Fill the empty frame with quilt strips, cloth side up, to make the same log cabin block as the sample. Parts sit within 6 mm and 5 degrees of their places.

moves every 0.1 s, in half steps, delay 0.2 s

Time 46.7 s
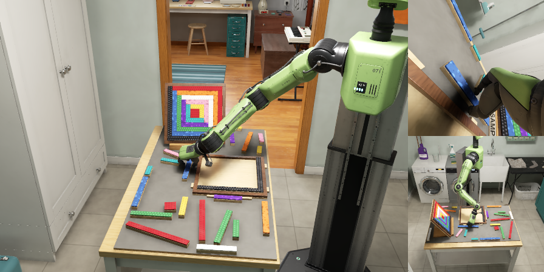C528 R485725614503585553401495514017t515524624i515569625m507543573r490540566e559653630

hold
hold
R500498500
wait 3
Rt500504500i500497500
hold
Rt500505500i500497500
Rt500504500i500496500
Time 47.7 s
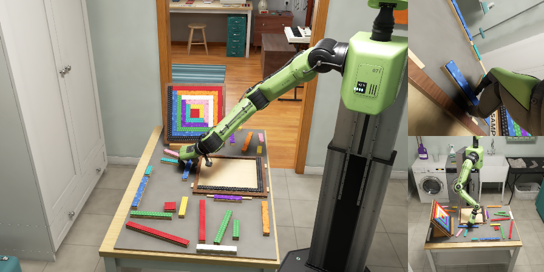C528 R485725614503585552401495514016t515525624i515569625m507543573r490540566e559653630

Rt500504500
Rt499504500i500496500
Rt500502499i500498499
Rt500508498i501492498m500500499r500500499
Rt501514495i502486495m500500497r500500497
Rt501516495i502485495
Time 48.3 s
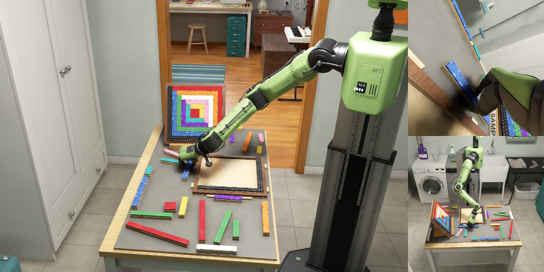C528 R485725614503585552401495514008t515530625i515565625m507543574r490540566e559653630

R502490499501500502500t502516495i503485495m500500497r500500497
R502476499502500503500m500500497r500500497
R518460491503502508500m500500497
R548444475503504508500m500500497r500501497
R581446463
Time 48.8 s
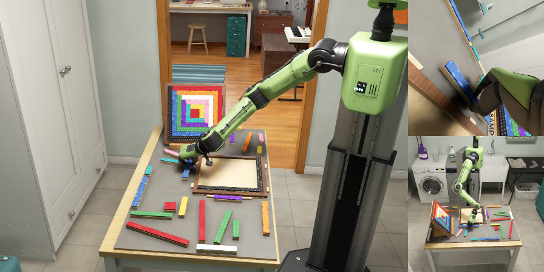C528 R485723614502585553401494514006t516532624i516563625m507543570r490540562e558651631

R605458459501500497500i501485495m500500497r500501497
R619476462501498490500
R622490467501498483500
R623500472499496477500m500501498r500501498
R624508473497496473500
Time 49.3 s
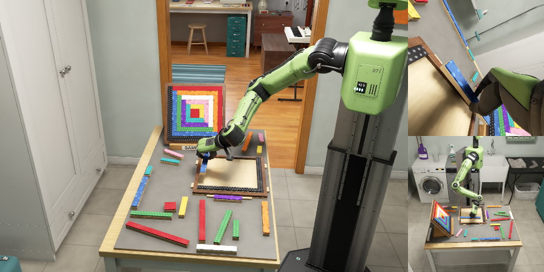C528 R507711605501584554401493514006t516532624i515563625m507543565r490541558e562648639

R622514477496496472500
R617518481496498472500
R600516484497500473500
R572512489498500479500
R541508492498500487500
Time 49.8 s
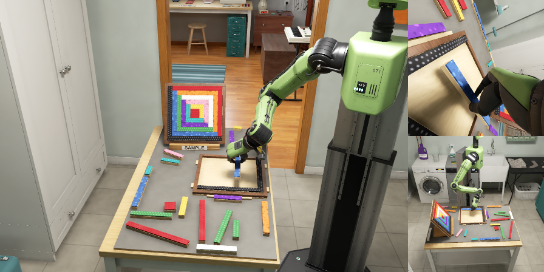C528 R540713599518583552402515510007t516532624i515563625m507544563r490542556e577657642

R517506496
hold
hold
hold
hold
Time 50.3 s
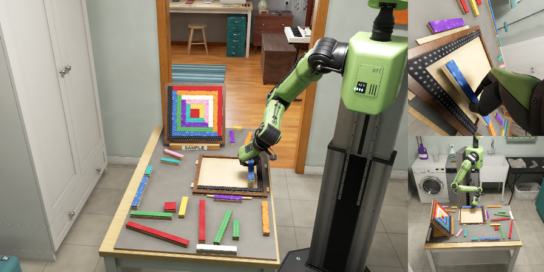C528 R551714597526582551404525510007t516532624i515563625m507544563r490542556e583660641

R501510502497500499500
R502522506
R502530503498500497500
R502530499498500494500
R507520496498500494500
R513508494498500494500
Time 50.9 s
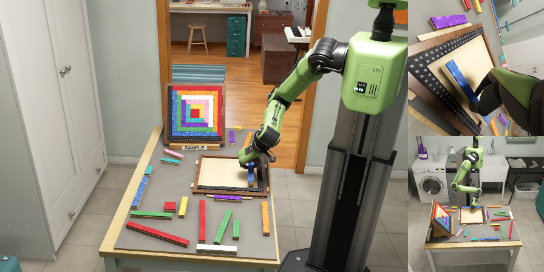C528 R551719598527582550404526509007t516532624i515563625m507544563r490542556e585661641

R513502491
R509500489498500497500
R504500488499500496500
R499498488
hold
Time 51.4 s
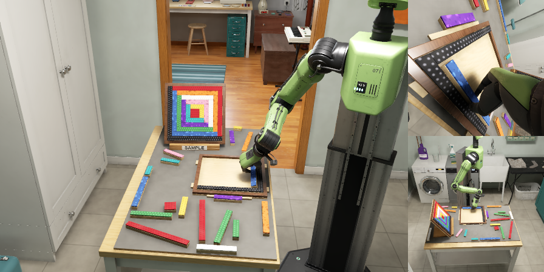C528 R554722596531581549405530509007t516532624i515563625m507544563r490542556e587663639

R500500500
hold
hold
R500500500
hold
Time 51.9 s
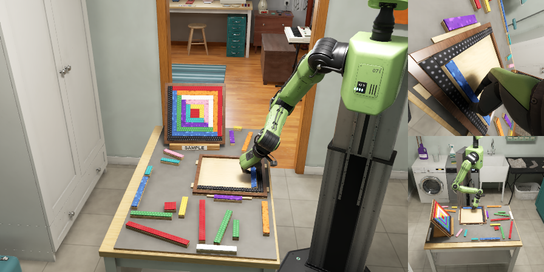C528 R554722594532581550406532509007t516532624i515563625m507544563r490542556e587664638

Rt501512497i502488497r500501500
Rt500504499i500496499r500501500
Rt500499500i500501500r500499500
Rt500498500i500502500r500499500
Rt500497500i500503500
Rt500497500i500503500
Rt500496500i500502500m500499504r500499504
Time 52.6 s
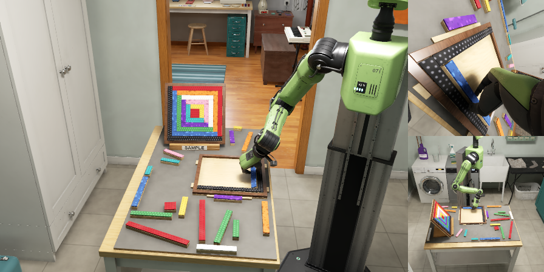C528 R554722594532581550406532509009t516530624i515565625m507544563r490542556e587664638

Rt500496500i500501500m500499507r500499505
R500496500i500501500m500499507r500499505
R500484500501500502500m499500506r500499506
R491470497502498503500m499500504r500499505
R451468484506496508500
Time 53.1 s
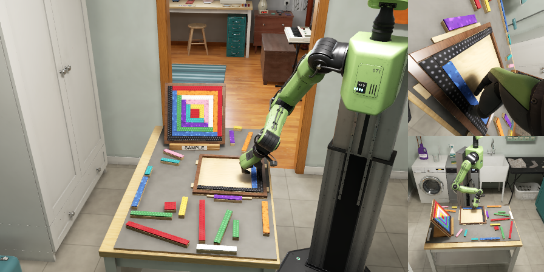C528 R554722594532581550406532509015t515526624i515568625m507543568r490541560e587664638

R407470472509496511500m500501502r500500502
R384468466511498509500
R380464467511500509500
R381460468508502509500
R380456471506504508500
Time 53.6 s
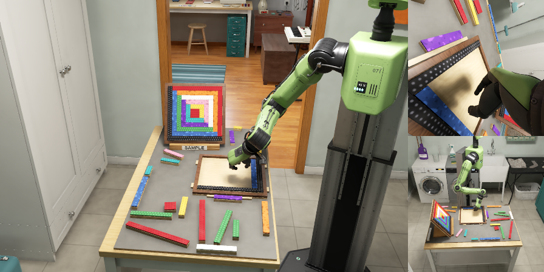C528 R536713590525579555403524509016t515525624i515569625m506543574r490540566e575664630

R380454471502506506500
R382452470497506507500
R383450472494506506500
R385446475492506506500
R387442474488504508500
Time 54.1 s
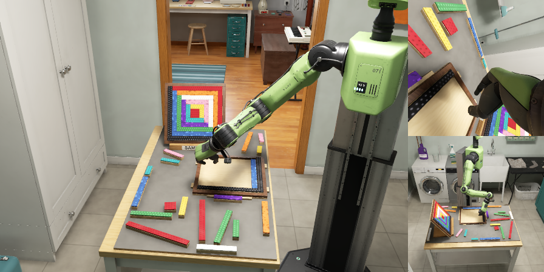C528 R503701581523579557403518514017t515525624i515569625m506544574r490540566e557659612

R389440473484504508500
R390438475481502508500
R391434476479500512500
R392432475476498514500
R397430475474496515500
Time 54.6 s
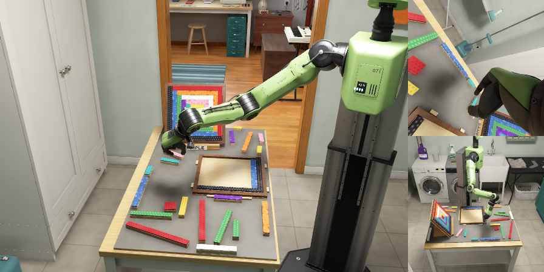C528 R472685574522586546403515517017t515525624i515569625m506544574r490540566e542647595

R400430475472496519500
R409434479473494520500
R431448483478494517500
R455466486484496513500
R478484493
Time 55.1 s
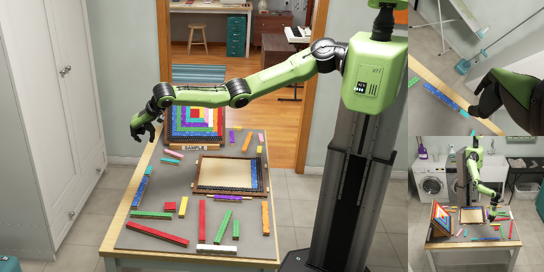C528 R444667568509597524401506512017t515525624i515569625m506544574r490540566e531627583

R493494497
R499500498499500503500
R499500498
hold
R500506500
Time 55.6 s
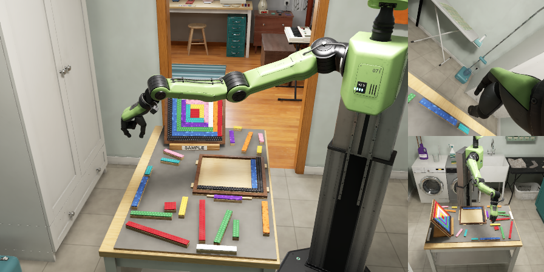C528 R438662566502598518401501510017t515525624i515569625m506544574r490540566e530622581

R502514499e500512500
R502526499e500526500
R500536500e500536500
R500544500e500540500
R500548500e502540499
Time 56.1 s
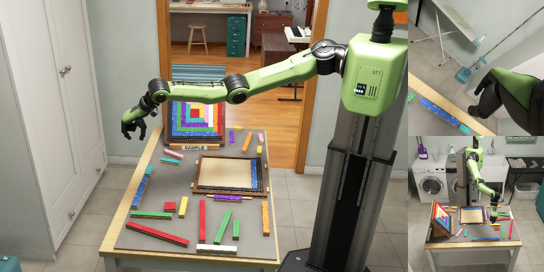C528 R438665566502598517401500510017t515525624i515569625m506544574r490540566e530625581

R502542499e500538500
R502534499e500536500
R500534500e500536500
R500534500e500536500
R500534500e500536500
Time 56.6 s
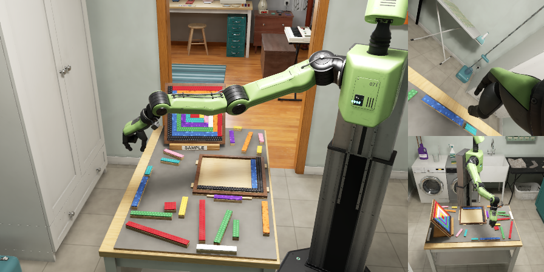C528 R438678566502598518401500510017t515525624i515569625m506544574r490540566e530636581

R500534500e500536500
R500538500e500538500
R500538500e500538500
R502536499e500538500
R502534499e500536500
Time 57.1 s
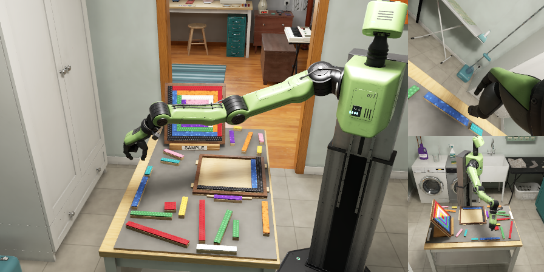C528 R437688566502598517401500510017t515525624i515569625m506544574r490540566e530646581

R500534500e500536500
R500538500e500538500
R500538500e500538500
R500538500e500538500
R502536499e500538500
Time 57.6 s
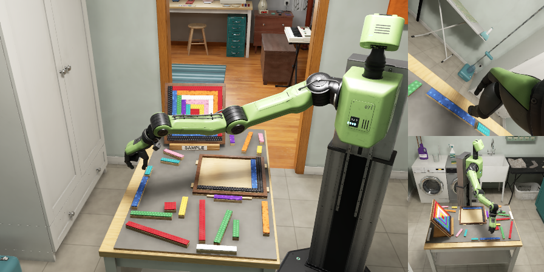C528 R437698566502598517401500510017t515525624i515569625m506544574r490540566e530656581

R502536499e500538500
R500536500e500538500
R500540500e500540500
R500538500e500538500
R500530500e500536500
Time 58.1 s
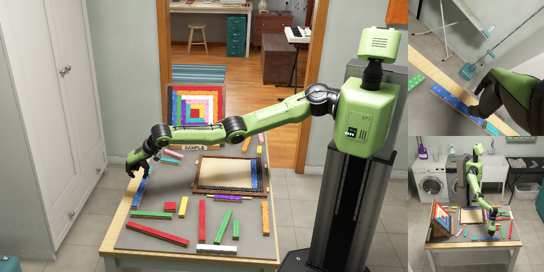C528 R437708566502598517401500510017t515525624i515569625m506544574r490540566e530667581

R500518500e498528501
hold
hold
R503500501
hold
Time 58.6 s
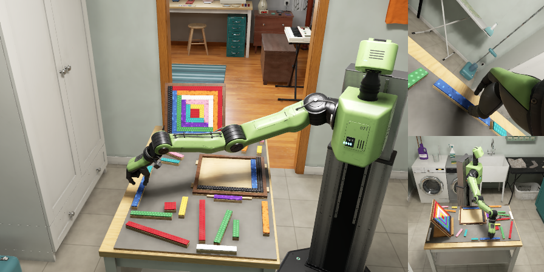C528 R437715566502598517401500510017t515525624i515569625m506544574r490540566e530675581

hold
R502518499
R502534499
R502536499
R502530499
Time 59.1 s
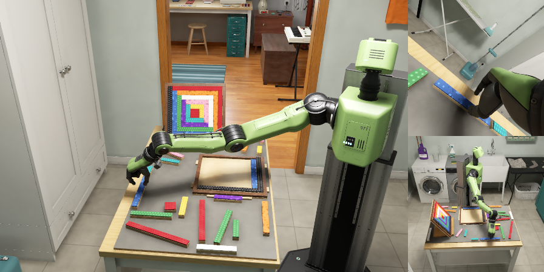C528 R438717566502598518401500510017t515525624i515569625m506544574r490540566e530675581

R502522499
R500516500
R500508500
R500502500
hold
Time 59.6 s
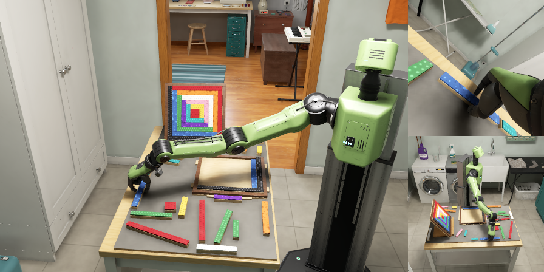C528 R438724566502598517401500510017t515525624i515569625m506544574r490540566e531677581

hold
Rt500505500i500496500
hold
Ri500496500
Rt500504500i500496500
Rt500504500i500496500
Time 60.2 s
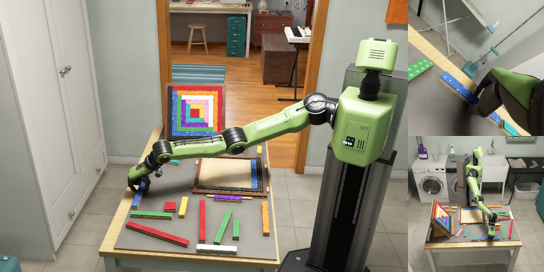C528 R438725566502598517401500510011t515529624i515566625m506544574r490540566e531678581

Ri500496500
Rt500504499i501495499
Rt501511496i502489496m500500497r500500497
Rt501516494i502484494
Rm500500497r500500497
Rt501517495i502484495m500500497r500500497
Rt501516495m500500497
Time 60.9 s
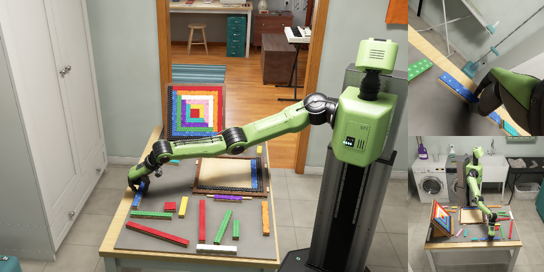C528 R438725566502598517401500510007t516531624i516563625m506544572r490540564e531677581

Rm500500497r500500497
hold
Rm500500497r500501497
R500496500
R500488500e501492502
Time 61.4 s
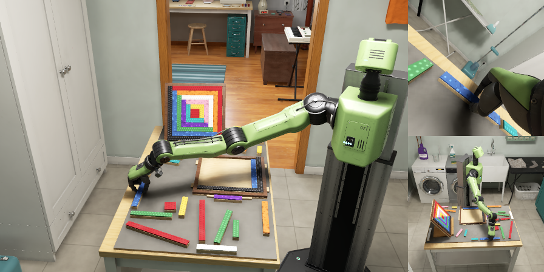C528 R438725566502598517401500510007t515532624i515563625m506544568r490540560e531677581

R500476500m500500497r500501498e501478502
R502464499e501466502
R502454499e501460502
R500450500m500501499r500501499e499460503
R500456500e499464503
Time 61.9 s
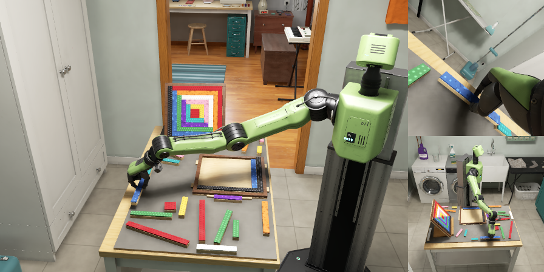C528 R438720566502598517401500510007t515532624i515563625m507544564r490542557e531673581

R500466500e501466502
R503468501e501466502
R502464499e501462502
R502460499e500460500
R500460500e500460500
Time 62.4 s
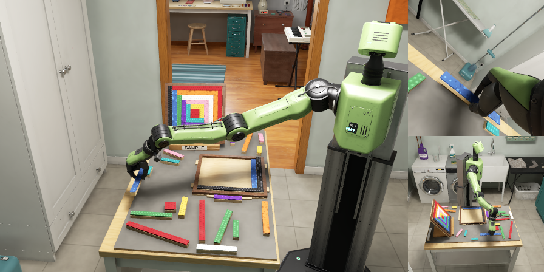C528 R438707566502598518401500510007t515532624i515563625m507545563r490543556e531663581

R500460500e500462500
R500462500e501464502
R500464500e501466502
R501468502e501468502
R501466502e501466502
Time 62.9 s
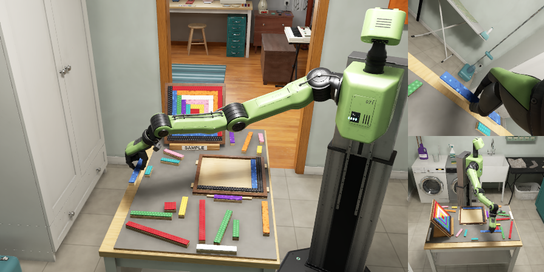C528 R438697566502598517401500510007t515532624i515563625m507545563r490543556e531652581

R502466499e501464502
R502462499e500462500
R502462499e500462500
R500464500e500462500
R500470500e500466500
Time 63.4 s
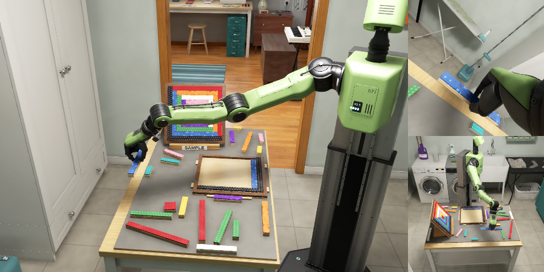C528 R438687566502598518401500510007t515532624i515563625m507545563r490543556e531642581

R500480500e502474499
Re503486501
hold
hold
hold
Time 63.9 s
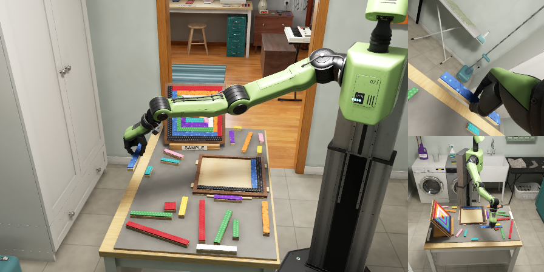C528 R438682566502598517401500510007t515532624i515563625m507545563r490543556e531635581

hold
B498500501
B490500507
B477500516
B463499523
R508494504 B452499528
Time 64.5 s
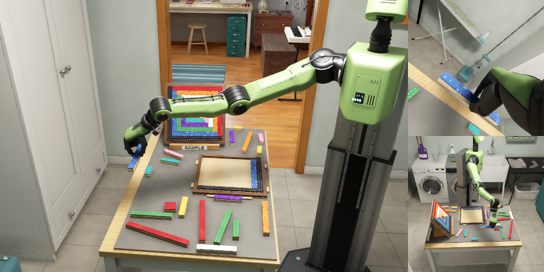C528 R438682564502598518400500509007t515532624i515563625m507545563r490543556e532635580

B445499534
R502496503 B442499538
B442498540
B446498538
B454499532
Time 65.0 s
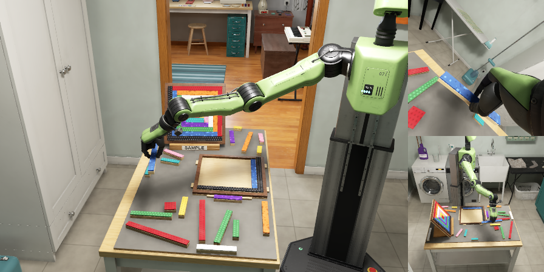C528 R454682561500598517400500498007t515532624i515563625m507545563r490543556e546635588

B465500524
B479500516
R495504496 B492500507
hold
hold
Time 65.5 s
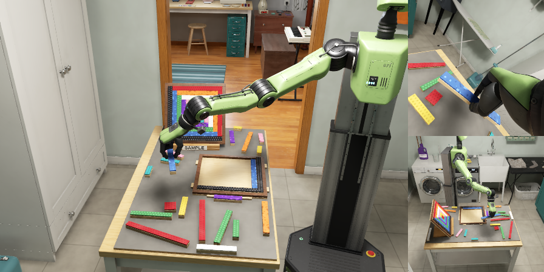C528 R471681560498599517401500486007t515532624i515563625m507545563r490543556e557635596

hold
hold
hold
hold
hold
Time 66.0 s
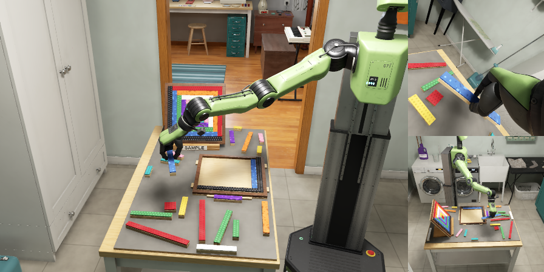C528 R470682559498598517401500485007t515532624i515563625m507545563r490543556e557635596

hold
hold
R504512499503496508500
R509530499505490518500
R519546500505482530500
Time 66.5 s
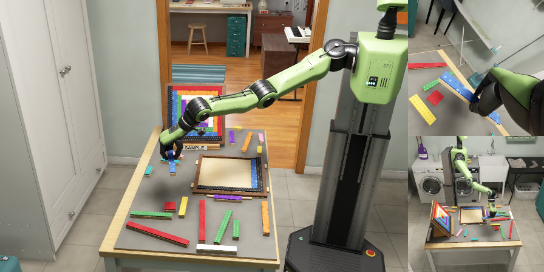C528 R471682558498598517401500485007t515532624i515563625m507545563r490543556e557635596

R529554505504472536500
R543556510500464536500
R553552515495458532500
R564552520495450525500
R570548523495444518500
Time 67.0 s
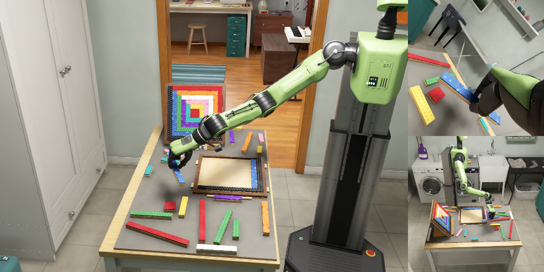C528 R476694559468593517410475465007t515532624i515563625m507545563r490543556e562655617

R578544530495440511500
R583540534497436499500
R592536538502434489500
R598534543508434480500
R596530544514438474500
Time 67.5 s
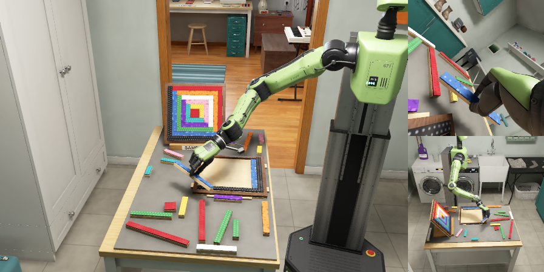C528 R495705565453587490444462426007t515532624i515563625m507545563r490543556e562649651

R588524543517446472500
R568516534515458476500
R544510523512472482500
R522502515508486490500
hold
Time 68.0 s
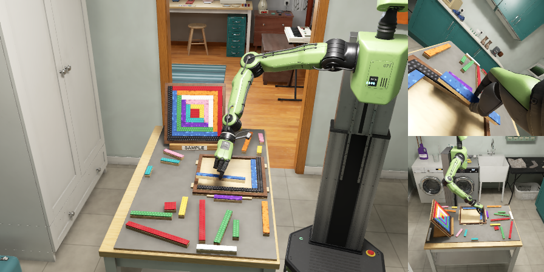C528 R520714575481596482484479403007t515532624i515563625m507545563r490543556e554625658

R498498501
hold
hold
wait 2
R499498498
hold
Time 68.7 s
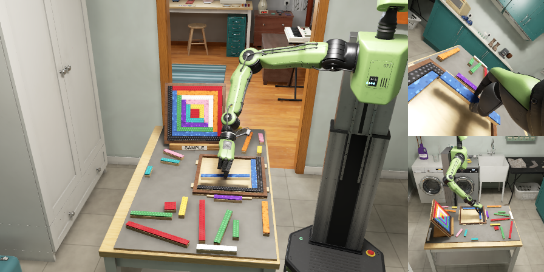C528 R523714577486598484490483402007t515532624i515563625m507545563r490543556e553621656

hold
R501512502493500507500
R503526501484500513500
R506532501479502509500
R504532499479500504500
R503522493482500502500
R504510488487500502500
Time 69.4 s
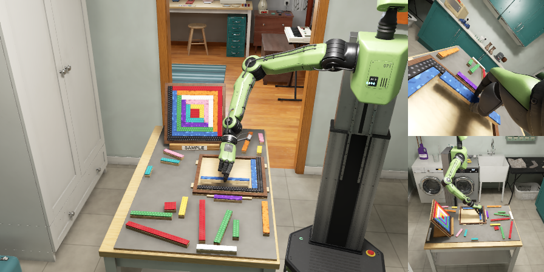C528 R523718577481595475490473404007t515532624i515563625m507545563r490543556e559633662

R507504486
R509500489496500501500
R510500493500500500500
R512498497
R508498497t503516495
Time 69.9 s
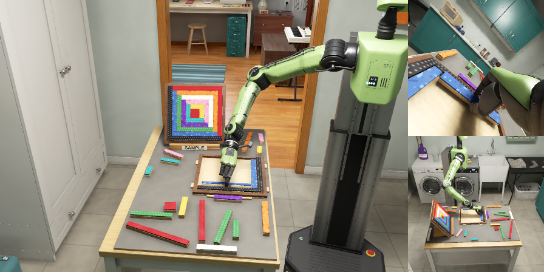C528 R525722574479591465491463408007t515532624i515563625m507545563r490543556e564643664

R502500499
hold
hold
Rt502512497i502488496
Rt501504499i501496499
Rt500499500i500501500
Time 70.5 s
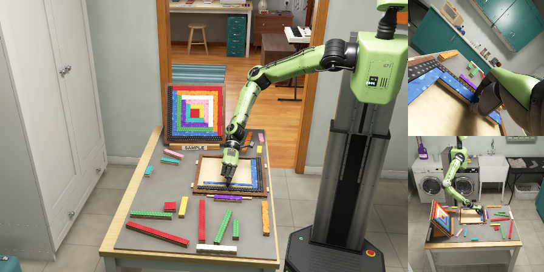C528 R526722574479592466491463407007t515531624i515563625m507545563r490543556e564643664

Rt500498500i500502500
Rt500498500i500504500
Rt500497500i500504500
Rm500499502r500499502
R501500502t500497500i500502500m500499506r500499505
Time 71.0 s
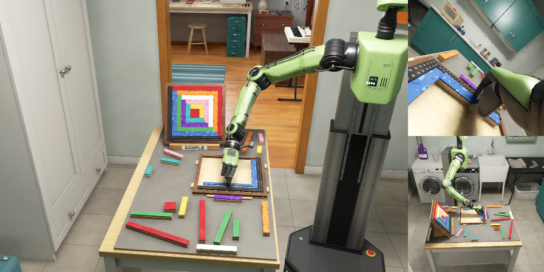C528 R526722574479592466491463407011t515529624i515564625m507545563r490543556e564643664

R501498502502500499500r500497506
R500486500506500498500m500500506r500498506
R498472497509496496500m500500505r500499505
R500452486507478503500m500500505r500500504
R504434473502456511500
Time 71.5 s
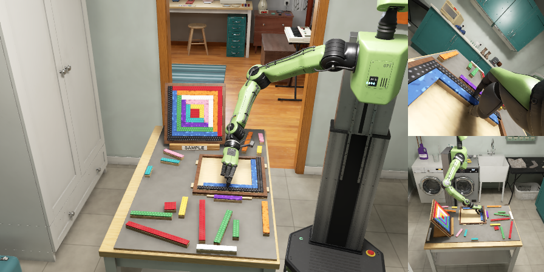C528 R526721574480592468491465407016t515525624i515568625m507544569r490540562e563641663

R506420465501442516500
R506410462500434519500
R508406461502432521500
R509404463503432519500
R509400463503432519500
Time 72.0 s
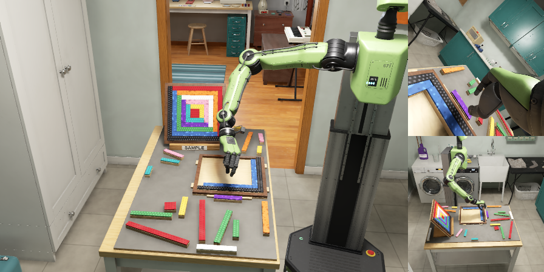C528 R527702566485592463533470411016t515525624i516569625m507544574r490540566e552619654

R509398463503434519500
R510402465505438518500
R511410469505444518500
R511430476504458514500
R507454486503474508500
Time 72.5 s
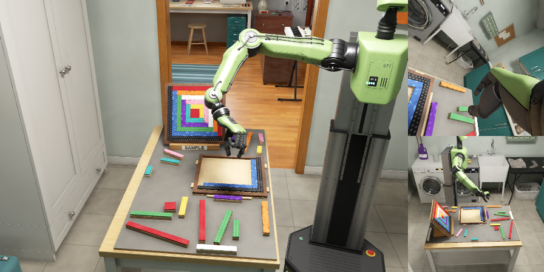C528 R529675556492591459584485448016t515525624i516569625m507544574r490540566e547593632

R503478493502488503500
R500494500501496502500
hold
hold
hold
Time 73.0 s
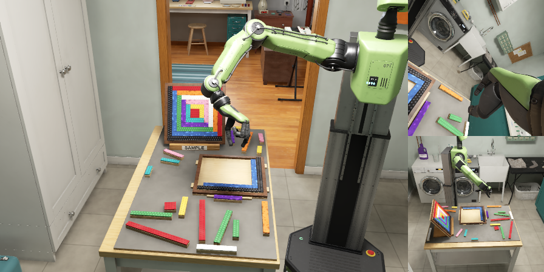C528 R531664552494592460595492469016t515525624i516569625m507544574r490540566e549584623

hold
R502500499
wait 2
B501500500
B508500500
R502500499 B522500500
B537500500
